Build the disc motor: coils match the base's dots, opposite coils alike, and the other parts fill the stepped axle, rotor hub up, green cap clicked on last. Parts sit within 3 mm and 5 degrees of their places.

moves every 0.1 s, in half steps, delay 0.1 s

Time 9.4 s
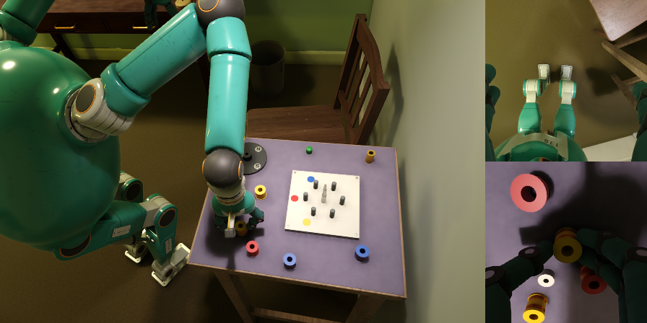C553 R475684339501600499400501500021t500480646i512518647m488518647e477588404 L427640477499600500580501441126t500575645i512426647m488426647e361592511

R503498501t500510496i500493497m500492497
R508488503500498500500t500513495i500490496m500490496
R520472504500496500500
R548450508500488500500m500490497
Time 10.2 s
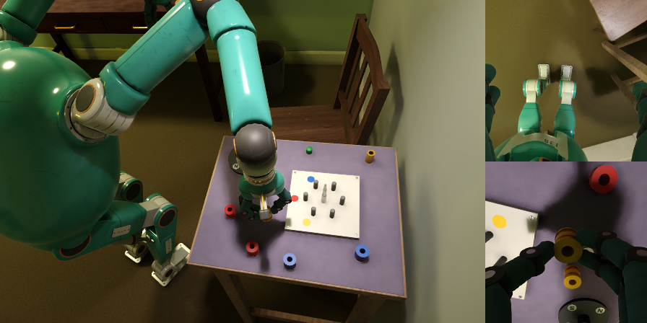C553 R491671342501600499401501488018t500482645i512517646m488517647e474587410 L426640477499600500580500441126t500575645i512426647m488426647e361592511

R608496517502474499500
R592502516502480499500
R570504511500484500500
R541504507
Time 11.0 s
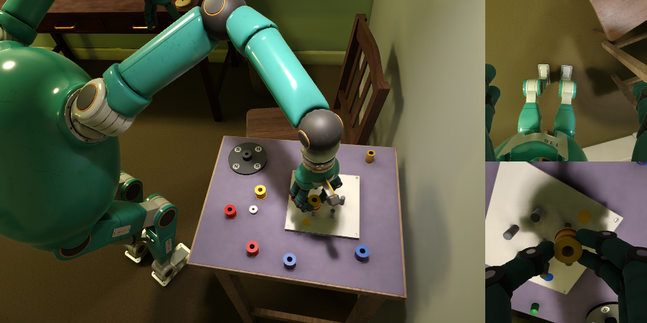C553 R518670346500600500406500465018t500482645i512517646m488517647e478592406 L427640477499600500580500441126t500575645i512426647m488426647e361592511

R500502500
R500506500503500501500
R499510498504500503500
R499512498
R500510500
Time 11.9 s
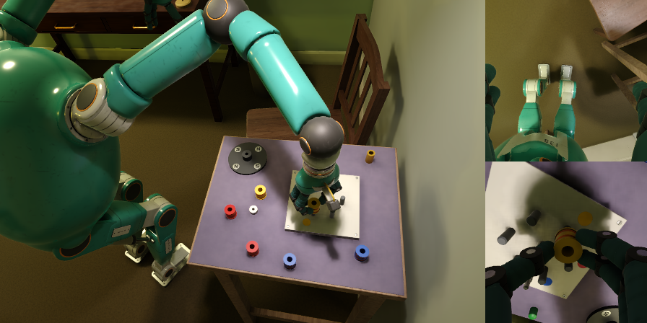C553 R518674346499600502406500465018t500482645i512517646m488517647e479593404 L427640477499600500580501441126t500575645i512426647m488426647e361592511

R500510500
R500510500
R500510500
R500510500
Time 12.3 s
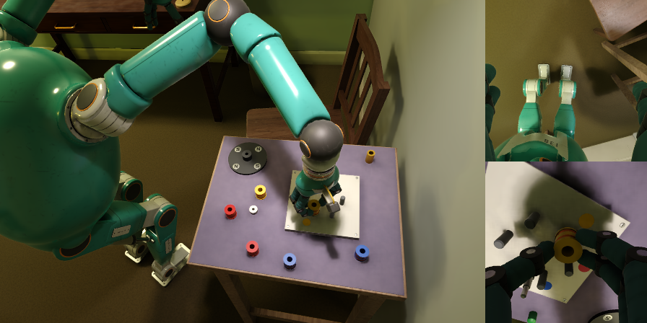C553 R518676346499600502406500465018t500482645i512517646m488517647e480594404 L427640477499600500580501441126t500575645i512426647m488426647e361592511

R500510500
R500510500
R500510500
R500510500
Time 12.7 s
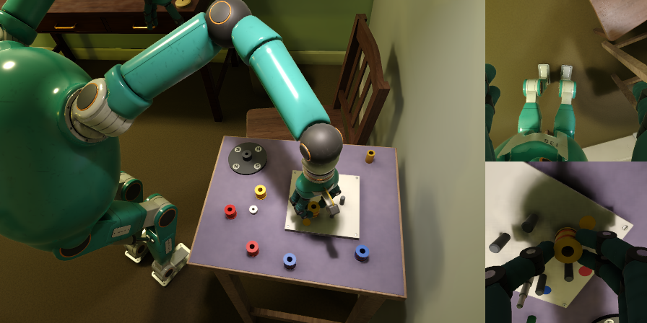C553 R518678346499600502406500465018t500482645i512517646m488517647e480595404 L427640477499600500580501441126t500575645i512426647m488426647e361592511

R500510500
R500508500
hold
hold
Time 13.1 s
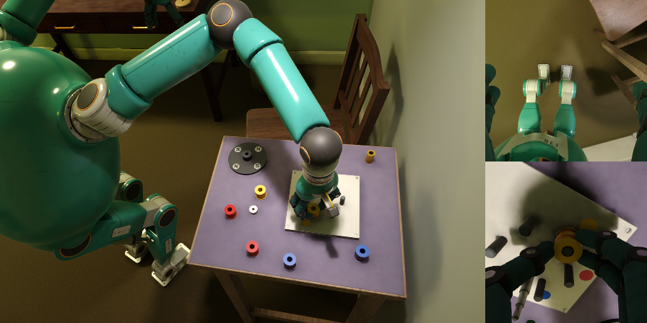C553 R518681346499600502406500465018t500482645i512517646m488517647e481596404 L427640477499600500580501441126t500575645i512426647m488426647e361592511

hold
R500500500t500506498i500495499m500495498
R500502500t500501500i500499500m500499500
Rt500498500i500502500m500502500
Rt500497500i500503500m500503500
Rt500496500i500504500m500504500
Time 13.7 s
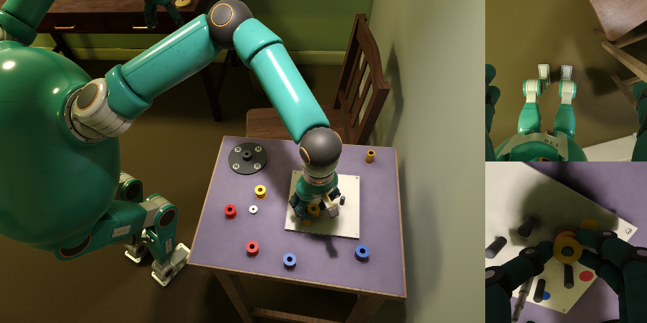C553 R518681346500600502406500465021t500480646i512518647m488518647e481596404 L426640477499600500580500441126t500575645i512426647m488426647e361592511

R500498500t500495500i500505500m500506500
R500484500
R502470499i500503500m500503500
R507466492500496500500i500502500
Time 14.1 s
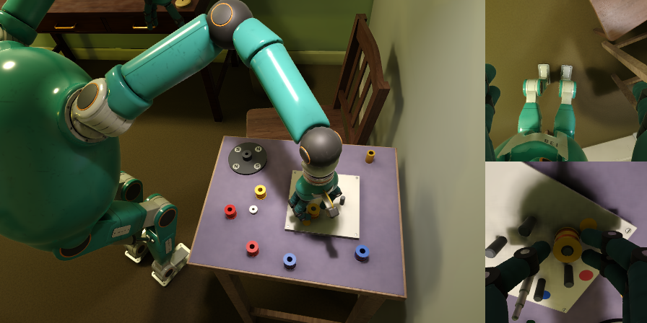C553 R518680346499600501406500465031t500475646i512523647m488524647e480595404 L427640477499600500580501441126t500575645i512426647m488426647e361592511

R517470481500488500500
R539482457500474500500
R559494434497462499500
R568500421497456499500
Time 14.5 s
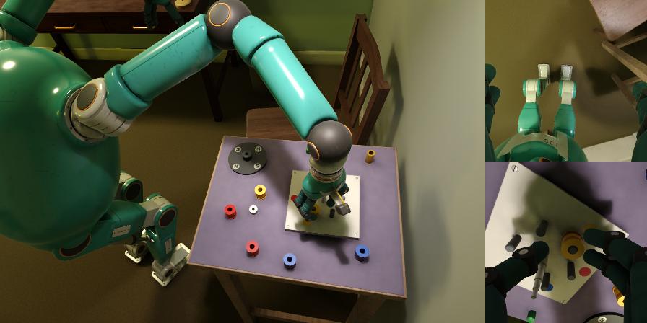C553 R521674343499600501409500459033t500474645i512524647m488525647e481595399 L426640477499600500580500441126t500575645i512426647m488426647e361592511

R573502421499454498500
R564510429499458498500
R549518445499466498500
R530522470499480498500
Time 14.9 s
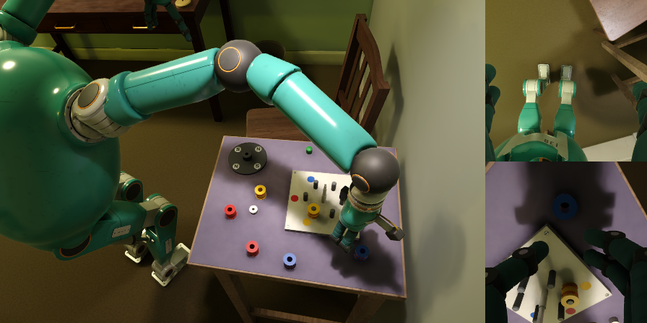C553 R536674327499600500427499432033t500474645i512525647m488525647e485603376 L427640477499600500580500441126t500575645i512426647m488426647e361592511

R513520489
R504512498
hold
hold
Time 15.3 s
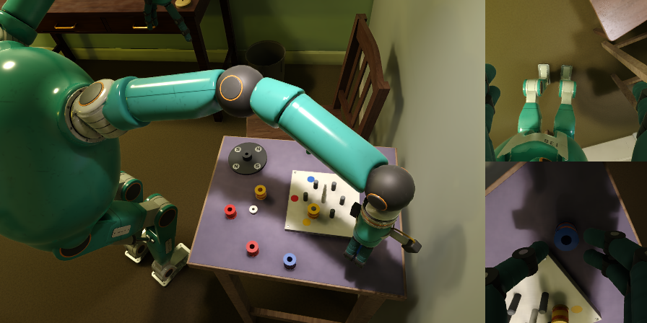C553 R541678321499600500436499424033t500474645i512525647m488525647e485608369 L427640477499600500580500441126t500575645i512426647m488426647e361592511

hold
R502512504
R504522503499498498500
R503526501
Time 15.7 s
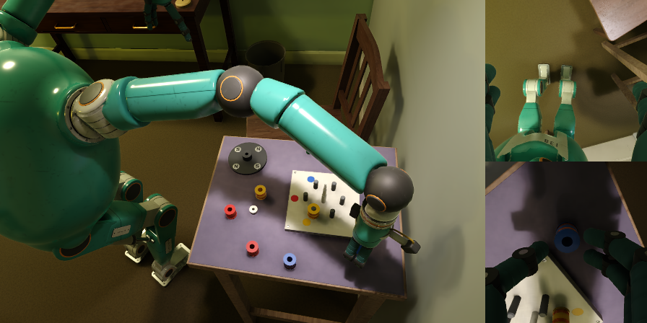C553 R541680321500600500435500424033t500474645i512525647m488525647e485608369 L426640477499600500580500441126t500575645i512426647m488426647e361592511

R501522502
R500512500
hold
R500500500
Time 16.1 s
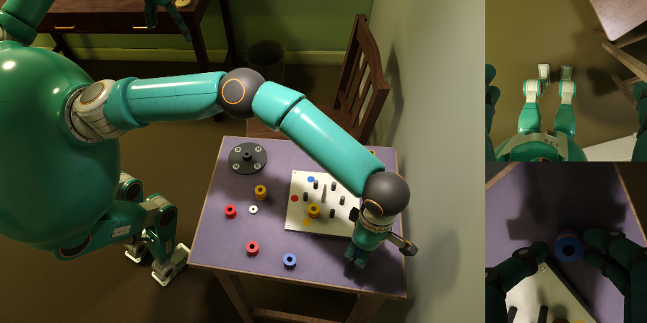C553 R541684321500600499436500423033t500474645i512525647m488525647e485609369 L427640477499600500580501441126t500575645i512426647m488426647e361592511

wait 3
R500502500t500505500i500495500m500494500
R500504500503502501500
Rt500505500i500495500
Rt500505500i500495500m500494500
Rt500505500i500495500m500494500
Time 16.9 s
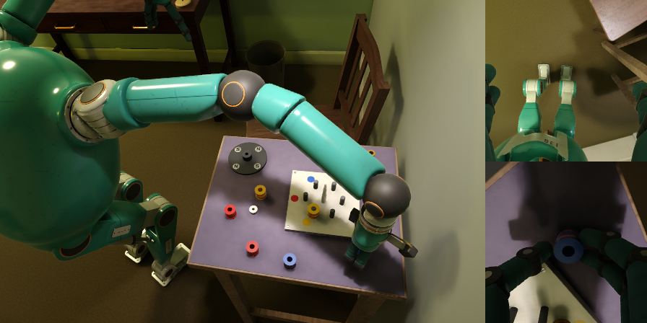C553 R541684321500600500435500424025t500478645i512521647m488520647e485610368 L427640477499600500580500441126t500575645i512426647m488426647e361592511

Rt500501500i500495500m500499500
Rt500503499i500498499m500497499
Rt500508497i500495498m500494497
R498498501t500511496i500494497m500492497
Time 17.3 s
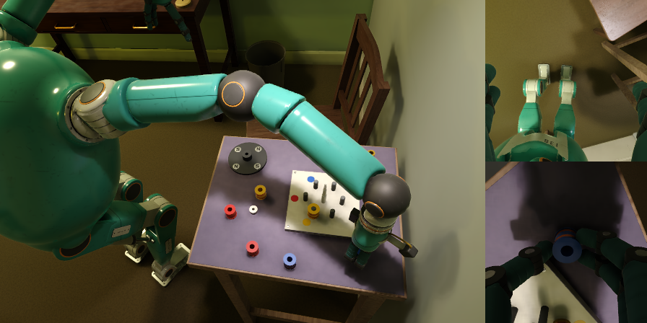C553 R541684321500600500435500424021t500480646i512517647m488518647e485610368 L426640477499600500580501441126t500575645i512426647m488426647e361592511

R496488506500496500500
R492474515500488500500i500494498m500492498
R479456539498472501500
R466442563498458501500
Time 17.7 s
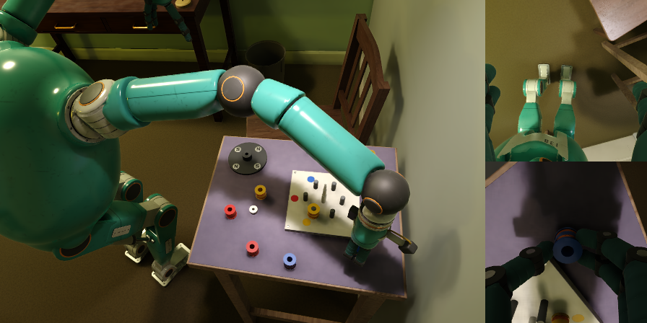C553 R540682323500600500438500421019t500481645i512517646m488517647e485607370 L427640477499600500580501441126t500575645i512426647m488426647e361592511

R457448581500450500500t500510496i500493498m500491497
R453466582500450500500t500512496i500492498
R461486567498458501500t500513495i500491497m500489496
R473498546499468503500i500490497
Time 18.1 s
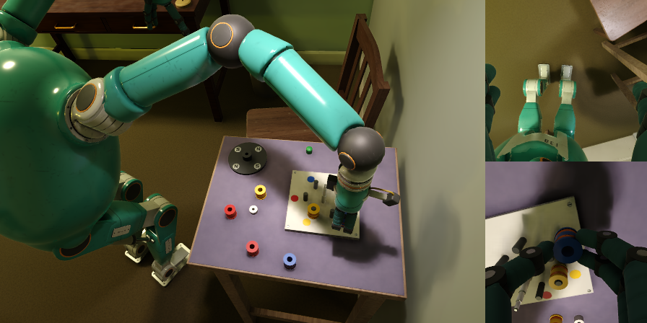C553 R532671338501600500468500405019t500482645i512517646m488517647e482593390 L426640477499600500580501441126t500575645i512426647m488426647e361592511

R486504522501482502500
R496506506
hold
hold
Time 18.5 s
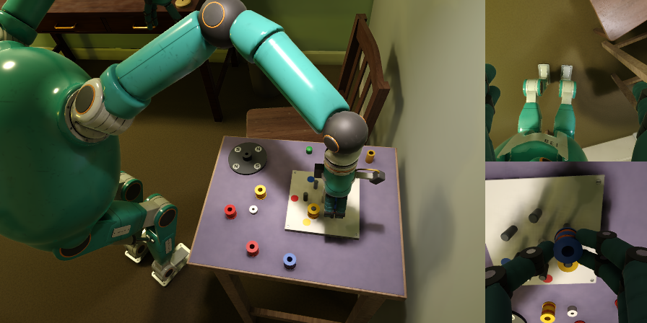C553 R528671344501600500483500401018t500482645i512517646m488517647e479589396 L427640477499600500580501440126t500575645i512426647m488426647e361592511

hold
R500502500499500503500
R500506500498500505500
R500510500
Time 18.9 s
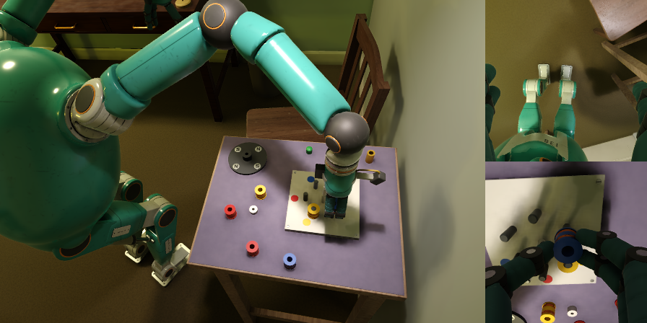C553 R528672344499600499483499401018t500482645i512517646m488517647e479589395 L426640477499600500580500441126t500575645i512426647m488426647e361592511

R500510500
R500510500
R500510500
R500512500
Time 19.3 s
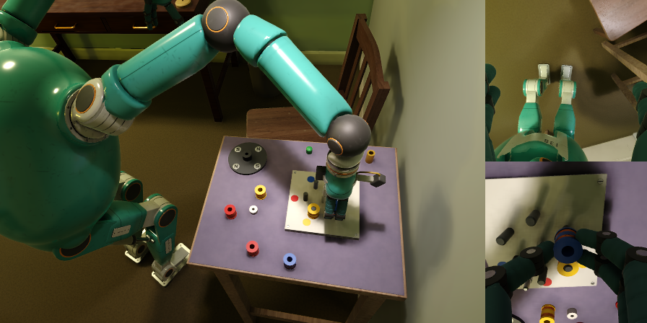C553 R528674344498600499483498401018t500482645i512517646m488517647e480591395 L426640477499600500580500441126t500575645i512426647m488426647e361592511

R500512500
R500510500
R500508500
R500510500
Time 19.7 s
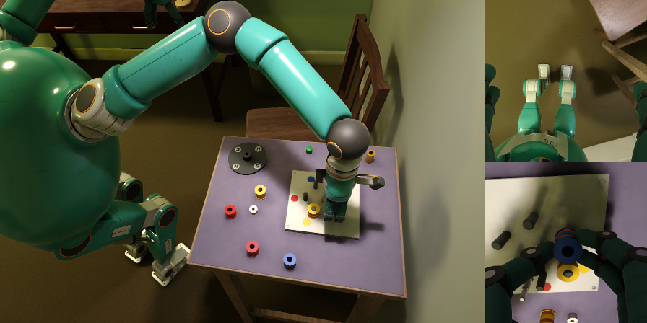C553 R528677344498600499483498401018t500482645i512517646m488517647e481592395 L427640477499600500580501441126t500575645i512426647m488426647e361592511

R500510500
R500510500
R500510500
R500510500
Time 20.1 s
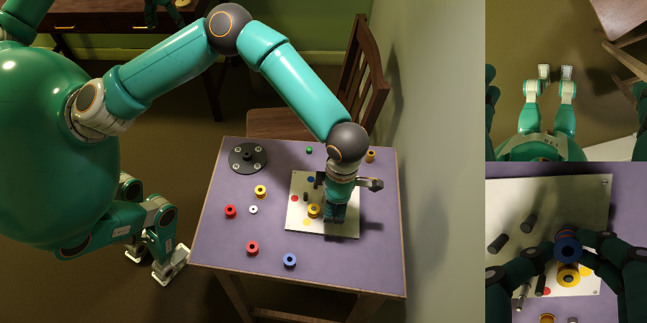C553 R528679344498600499483498401018t500482645i512517646m488517647e481593395 L427640477499600500580501441126t500575645i512426647m488426647e361592511

R500510500
R500508500
hold
hold
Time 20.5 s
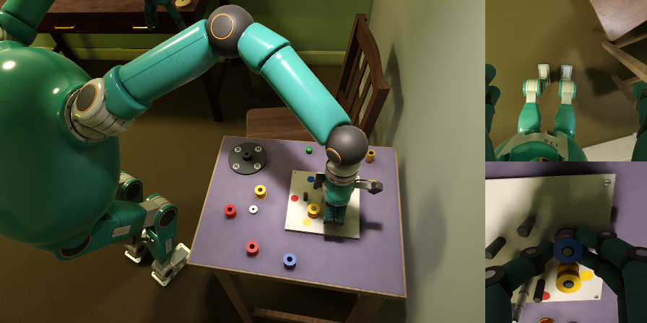C553 R528681344498600499483498401018t500482645i512517646m488517647e482594394 L427640477499600500580501441126t500575645i512426647m488426647e361592511

R500500500
hold
Rt500506498i500495498m500494498
R500502500t500500501i500499500m500499500
Rt500498500i500502500m500502500
Rt500497500i500503500m500503500
Rt500497499i500504500m500504500
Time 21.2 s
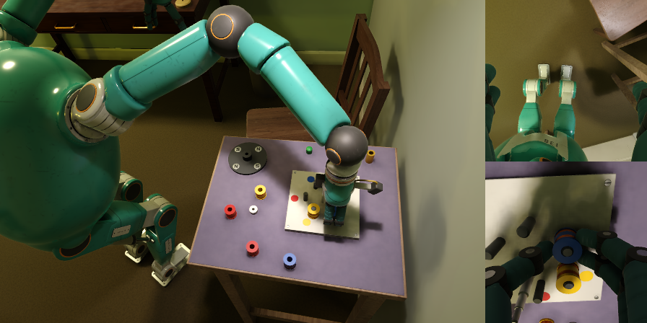C553 R528681344498600499483498401021t500480646i512518647m488518647e482594394 L426640477499600500580500441126t500575645i512426647m488426647e361592511

Rt500495500i500506500m500507500
R500494500t500496500m500505500
R500480500
R501460502
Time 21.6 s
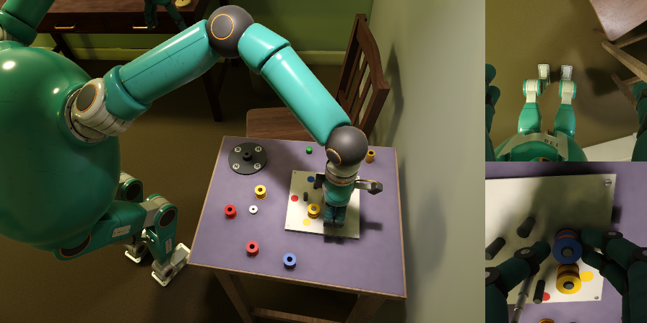C553 R528681344498600499483498401031t500476646i512523647m488524647e482594394 L427640477499600500580501441126t500575645i512426647m488426647e361592511

R501438502
R496426502498502501500
R487428502498504501500
R466442503500510500500
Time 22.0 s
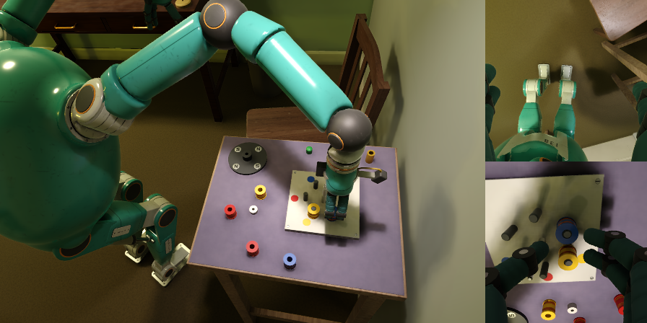C553 R528669344498600498482498402033t500474646i512525647m488525647e479589396 L427640477499600500580501441126t500575645i512426647m488426647e361592511

R436464506500522500500e480480545
R411482509500534500500e477488562
R397494512500544500500
R392500512500550500500
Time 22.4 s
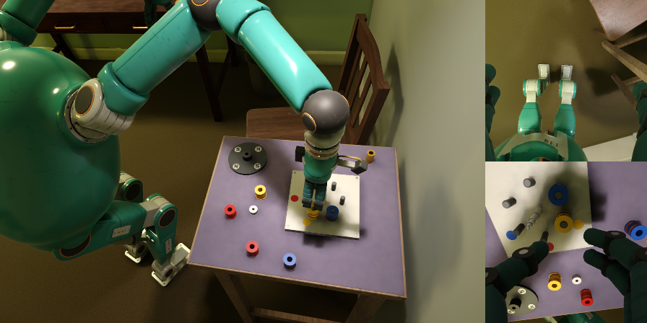C553 R515660346498600498467498406033t500474646i512525647m488525647e474584405 L427641477499600500580501441126t500575645i512426647m488426647e361592511

R391500513499552498500
R391502513499552498500
R391506513500552500500
R394522511501546502500
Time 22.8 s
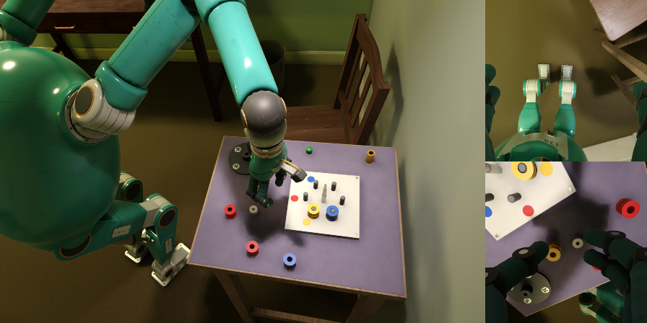C553 R492660348500600499434499425033t500474646i512525647m488525647e467581416 L426640477499600500580501441126t500575645i512426647m488426647e361592511

R401544510500540500500
R421560507500528500500
R451568504501516502500
R477562502501508502500
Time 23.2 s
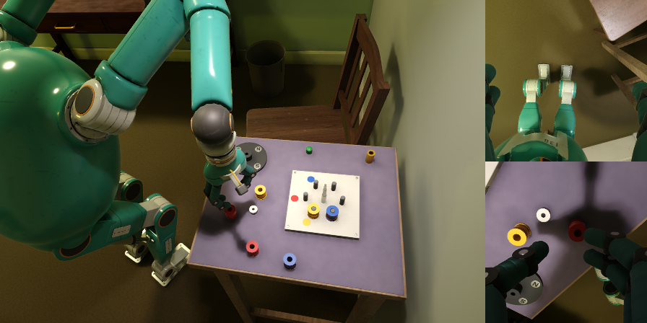C553 R471668350501600499415500447033t500474646i512525647m488525647e466581419 L426640477499600500580501441126t500575645i512426647m488426647e361592511

R492546502
R498526501
hold
hold
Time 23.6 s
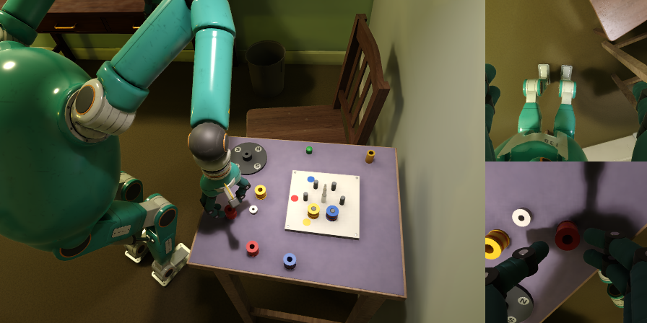C553 R468678350500600500413500450033t500474646i512525647m488525647e470584416 L427640477499600500580501441126t500575645i512426647m488426647e361592511

hold
hold
R500512500
R500522500
R502524499
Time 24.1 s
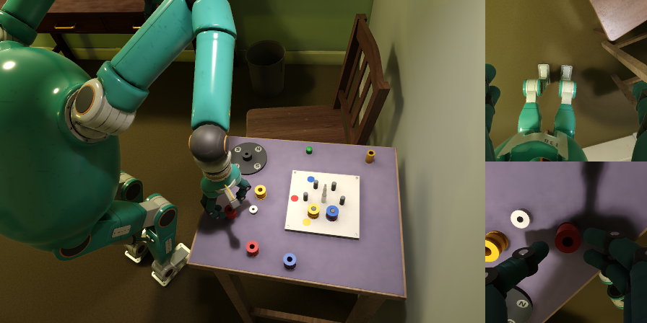C553 R468680351500600500413500450033t500474646i512525647m488525647e470584415 L426640477499600500580500441126t500575645i512426647m488426647e361592511

R502520499
R500512500
hold
hold
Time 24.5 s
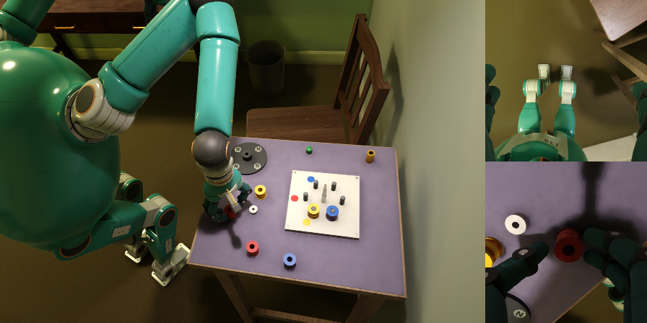C553 R469684350500600500413500450033t500474646i512525647m488525647e472585414 L427640477499600500580501441126t500575645i512426647m488426647e361592511

hold
R500502500502500499500t500505500i500495500m500494500
R499502498
R501502497t500505500i500495500m500494500
Rt500505500i500495500m500494500
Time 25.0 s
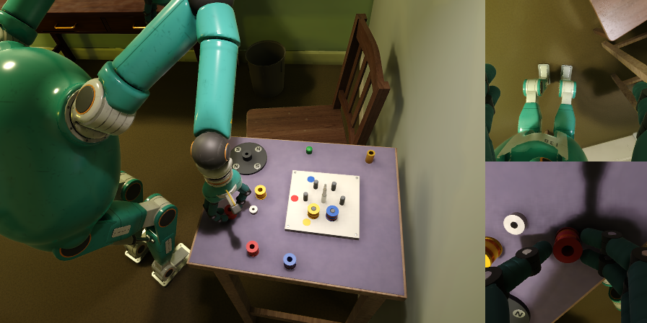C553 R468684350500600500413500450025t500478646i512521647m488520647e472585413 L427640477499600500580501441126t500575645i512426647m488426647e361592511

Rt500505500i500495500m500494500
Rt500501500i500495500m500498499
Rt500502500i500499500m500497499
Rt500507497i500496498m500494497
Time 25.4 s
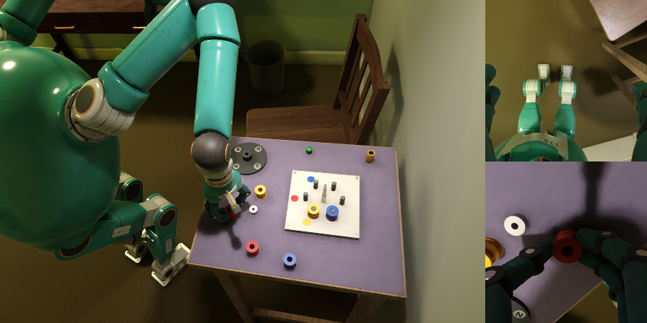C553 R469684350500600500413500450020t500480646i512518647m488518648e472585413 L427640477499600500580501441126t500575645i512426647m488426647e361592511

R501498502t500513495i500493497m500490497
R505488502t500515494i500490496m500488496
R514476502500502500500
R538458504500504500500t500513495
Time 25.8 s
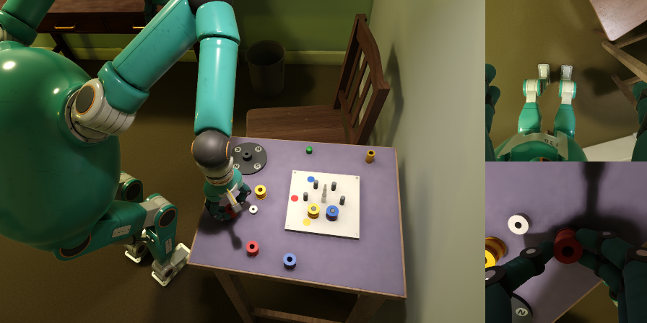C553 R469682350500600500413500450018t500482645i512517646m488517647e472585413 L427640477499600500580501441126t500575645i512426647m488426647e361592511

R563446507500506500500
R582450509500508500500
R592464511500510500500
R596480511500512500500
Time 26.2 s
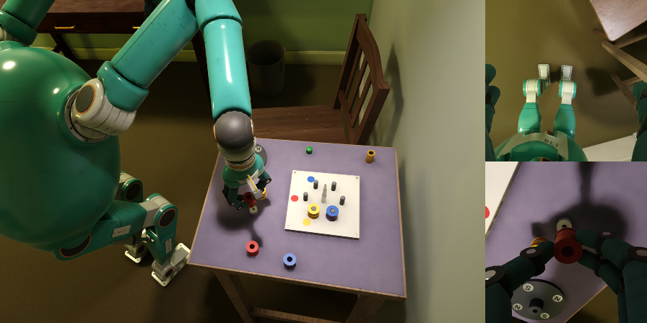C553 R484672352500600500411500455018t500482645i512517646m488517647e469585419 L426640477499600500580501441126t500575645i512426647m488426647e361592511

R599494512500512500500
R598500511500512500500
R592500511499510498500
R573502509501508497500
